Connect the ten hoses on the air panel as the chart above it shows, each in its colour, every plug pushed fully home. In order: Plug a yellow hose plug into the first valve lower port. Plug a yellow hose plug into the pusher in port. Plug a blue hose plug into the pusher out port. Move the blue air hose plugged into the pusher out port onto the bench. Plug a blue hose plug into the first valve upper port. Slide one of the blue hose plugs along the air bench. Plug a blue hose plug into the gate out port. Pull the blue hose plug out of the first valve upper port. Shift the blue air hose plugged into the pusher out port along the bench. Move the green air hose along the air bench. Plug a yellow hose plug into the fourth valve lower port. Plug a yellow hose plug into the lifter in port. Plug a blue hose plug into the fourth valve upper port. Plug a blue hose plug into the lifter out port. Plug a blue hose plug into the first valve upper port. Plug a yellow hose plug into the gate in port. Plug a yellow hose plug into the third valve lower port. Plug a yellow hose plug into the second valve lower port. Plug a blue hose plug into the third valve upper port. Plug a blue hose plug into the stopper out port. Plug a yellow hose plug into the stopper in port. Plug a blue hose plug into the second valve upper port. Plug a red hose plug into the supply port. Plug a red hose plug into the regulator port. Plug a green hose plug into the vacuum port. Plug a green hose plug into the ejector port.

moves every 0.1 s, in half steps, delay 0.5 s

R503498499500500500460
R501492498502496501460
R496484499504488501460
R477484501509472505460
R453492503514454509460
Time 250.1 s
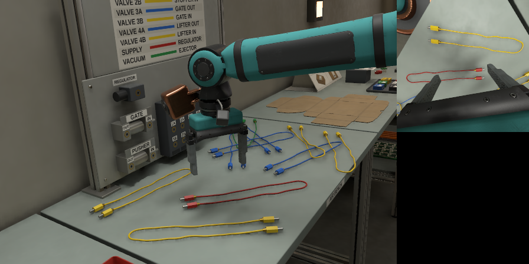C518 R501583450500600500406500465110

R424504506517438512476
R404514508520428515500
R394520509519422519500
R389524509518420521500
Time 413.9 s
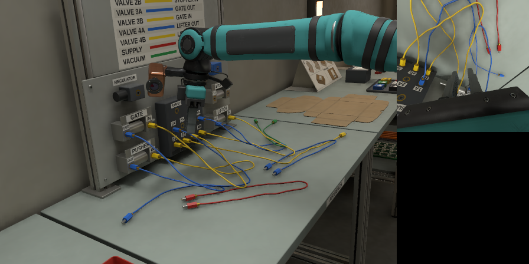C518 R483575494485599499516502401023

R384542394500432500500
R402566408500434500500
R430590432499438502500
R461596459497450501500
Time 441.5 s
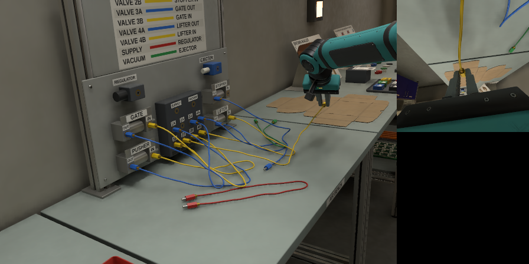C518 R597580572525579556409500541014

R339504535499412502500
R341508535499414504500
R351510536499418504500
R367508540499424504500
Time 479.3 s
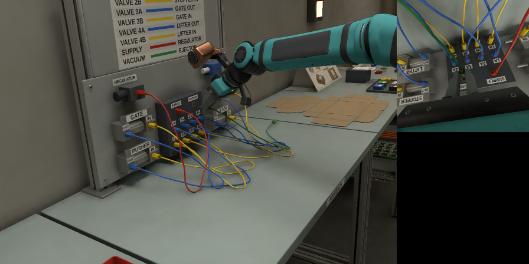C518 R496571546440568543441500419014

R478486528
R476490528
R478492520
R482494515
R483496513
R484496511
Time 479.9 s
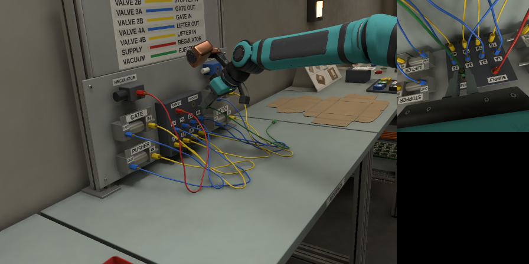C518 R494570549441568543441500419014

R485496512
R485496512
hold
hold
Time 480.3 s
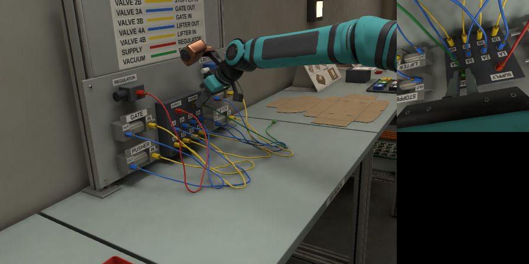C518 R491570552441568543441500419014

R497498503
R500498500
hold
hold
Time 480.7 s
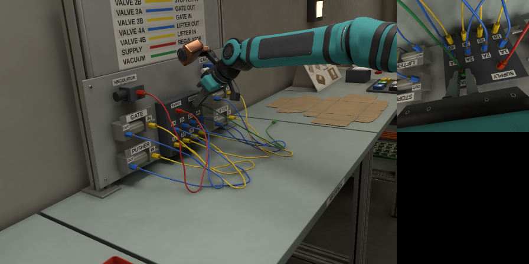C518 R489570554442569543441500419014

hold
R500498500501500503515
R500498500501500503509
hold
hold
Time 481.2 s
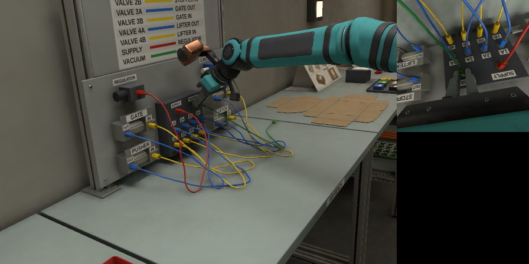C518 R489570554441569543441500419014

R508488496
R513476494
R532466494498508499500
R557458500498520499500
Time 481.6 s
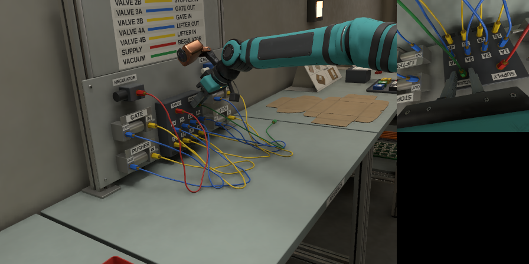C518 R488570554441568543441500419023

R590470515497534497500
R618494537497544497500
R638520555497552497500
R647536564497556497500
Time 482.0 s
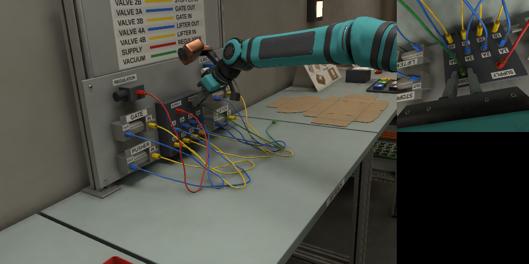C518 R489568553441568543441500419023

R648538568495558496500
R646540574495560496500
R638540584495560496500
R628542596495560496500
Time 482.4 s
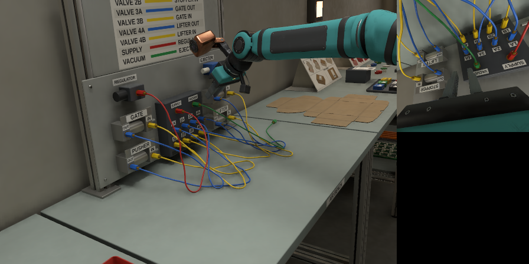C518 R504565557451570552427499432023

R615544610495560496500
R602544623495560496500
R591544632495560496500
R583542635496560499500
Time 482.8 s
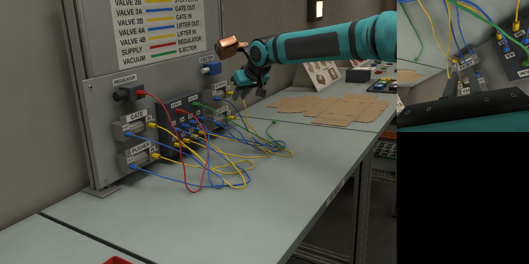C518 R527571568471572563409499459023

R580544639496560499500
R578548638496560499500
R572560625496558499500
R560574604496554501500
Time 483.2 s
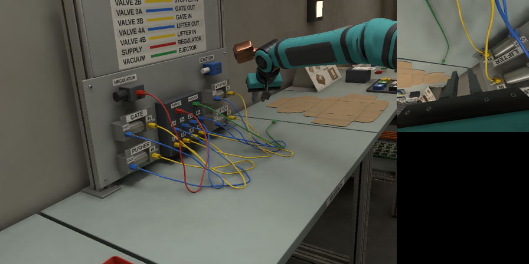C518 R548579589496575566400499496023

R544578572497546501500
R525568538498534499500
R510546514
R502522501501508498500
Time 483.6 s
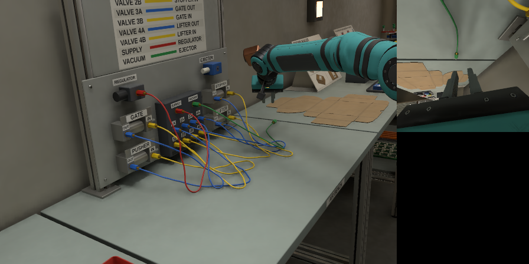C518 R559586610516577562403499525023

hold
R501500498500502500500
hold
hold
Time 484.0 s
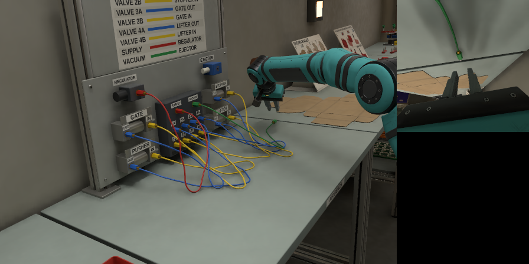C518 R566599621530578555413499549023

hold
hold
hold
R501498498
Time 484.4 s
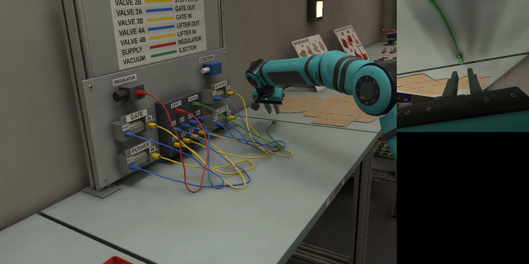C518 R566601621531578554414500551023

R499498497
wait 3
R501510498
R501522496
R501538496498500499500
R501544496
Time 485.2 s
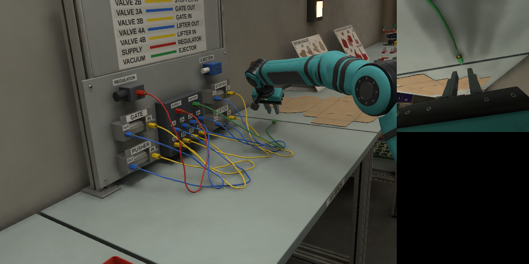C518 R565601621531578554414500551023

R501540496
R503534497499502502500
hold
R501506498499500502477
R501500498500500500500
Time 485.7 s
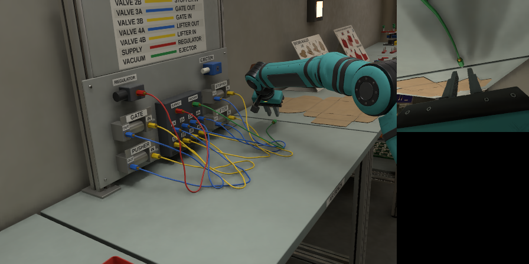C518 R565604621531578554414500551023

hold
hold
R501496498
R501482498
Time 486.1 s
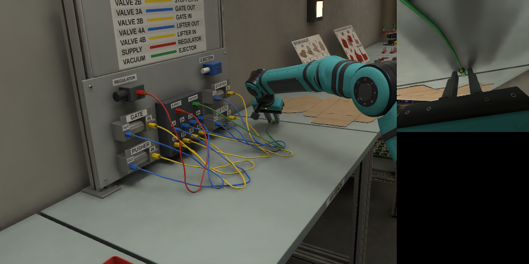C518 R566610621532579553414500551023

R501464498500496500500
R497426495500484500500
R491396489500468500500
R472376465500450500500
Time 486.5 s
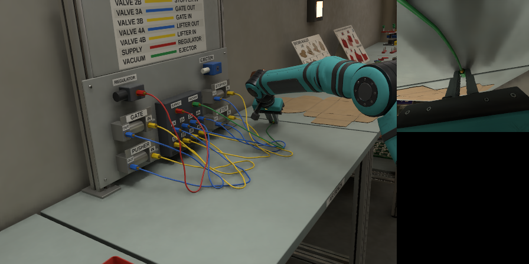C518 R565611621532579553414500551014

R451372439502436501500
R431380416501430503500
R420388404501426503500
R416396398499426502500
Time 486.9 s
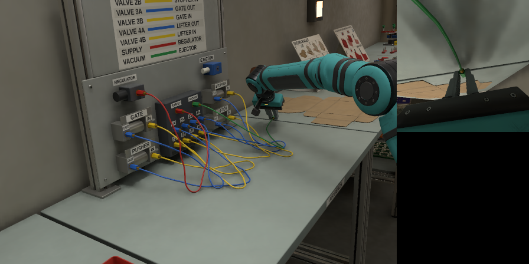C518 R565604621529579554412501547014

R417398396499426502500
R415396394499426502500
R416396392499426502500
R413396393497424501500
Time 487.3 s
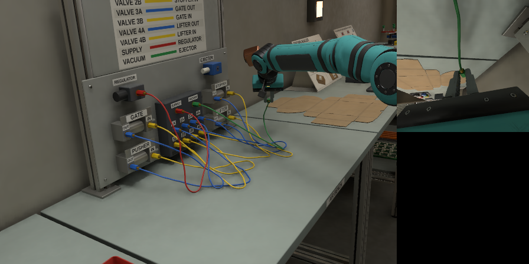C518 R557584611509579561401501514014

R412400397497424501500
R410410417497426501500
R412426443499430502500
R424454477499444502500
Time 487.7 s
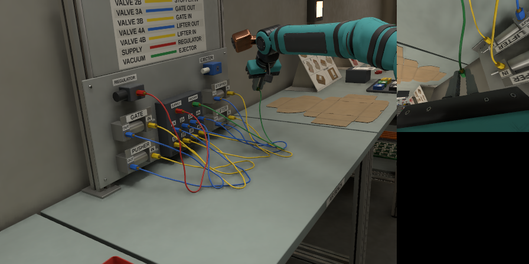C518 R543567594484578560404501472014

R442478502497460501500
R467492510497478501500
hold
R498496499499496502500
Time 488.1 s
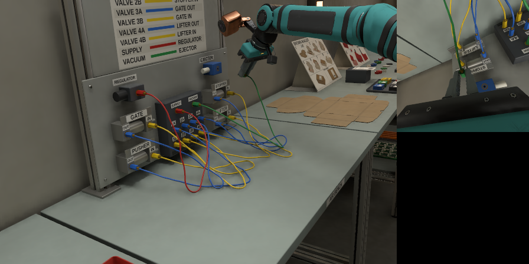C518 R529551578461579547424501435014

hold
hold
hold
hold
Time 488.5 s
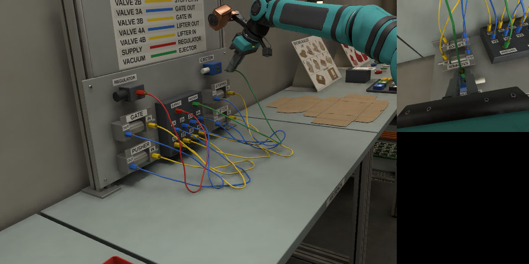C518 R519548578451579537440500420014

hold
R492496510
R482494521
R475494530
R474496527
R478496520
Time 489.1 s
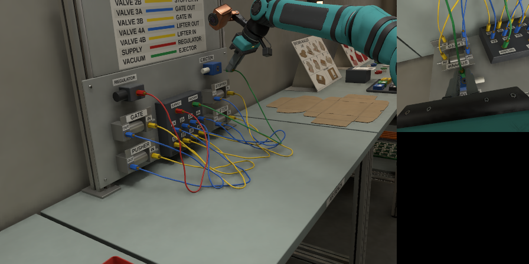C518 R519547578450579536441500419014

R480496515
R484496511
R484496511
R484496511
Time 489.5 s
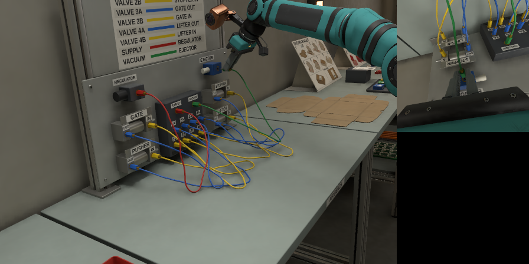C518 R516547581450579536441500419014

R485496512
hold
hold
R497498503
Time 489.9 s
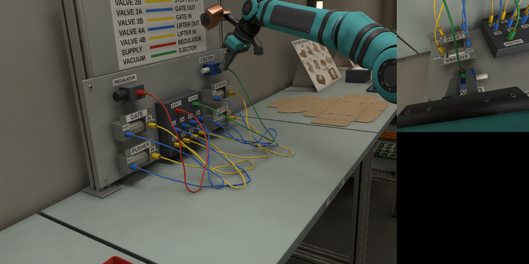C518 R513547584451579536441500419014

R499498502505502504500
R500498500
hold
hold
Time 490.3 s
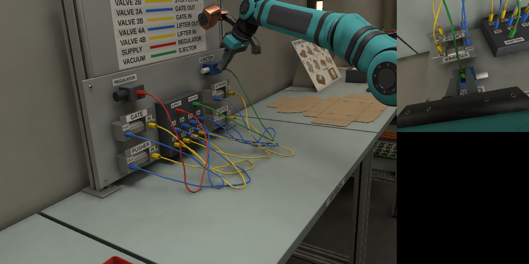C518 R512547585451580535441499419014

hold
R497496501502500501514
R497496501502500501509
R500498500
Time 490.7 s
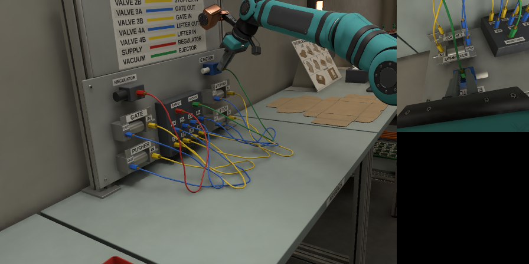C518 R512547585451579536441500419014

hold
R506490494
R511480491
R525464481
R548448463
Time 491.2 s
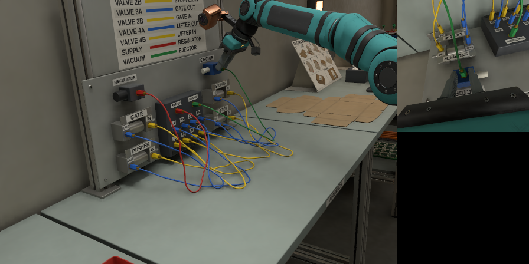C518 R511547585451579537441500419023

R575438445498500499527
R598438427497500497500
R606446422495500496500
R604456421496500494500
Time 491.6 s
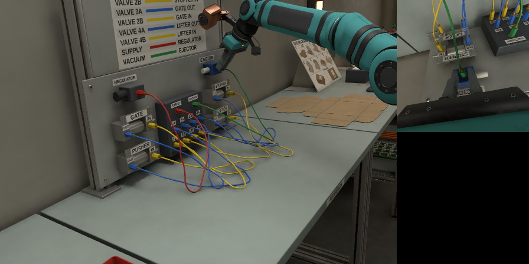C518 R512546585451579537441501419023

R587466434
R565476450497500497500
R540484469
hold
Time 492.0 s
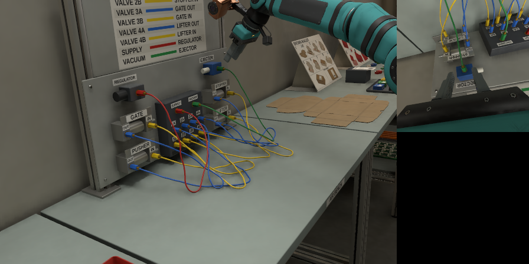C518 R522538578451579536441500420050

hold
hold
hold
hold
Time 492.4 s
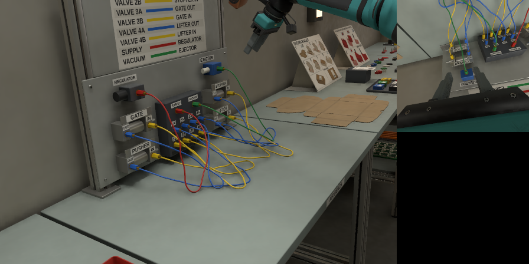C518 R537531566453581535441500419050

hold
hold
hold
hold
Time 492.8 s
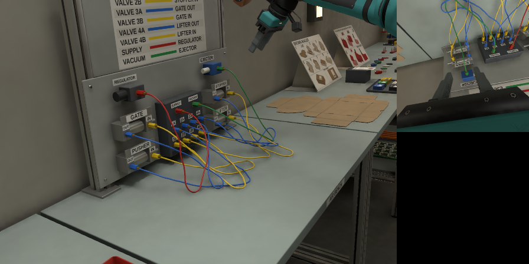C518 R540531565453581534441500419050

hold
hold
hold
hold
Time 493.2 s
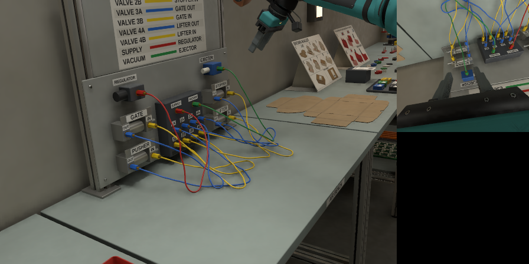C518 R540531565453581534441500419050

hold
hold
hold
hold
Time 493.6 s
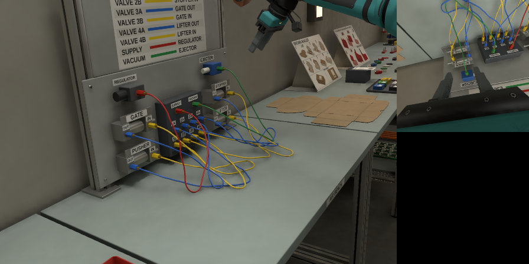C518 R540531565453581534441500419050

done
